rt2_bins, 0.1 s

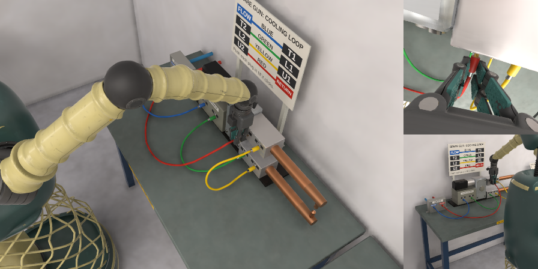R 829 -334 193, -2 0 -100, -2 -100 0, 14. Camera 228 -1034 1321, 34 54 -78, 85 -52 1

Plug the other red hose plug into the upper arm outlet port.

0 128 128 128 128 128 128 255
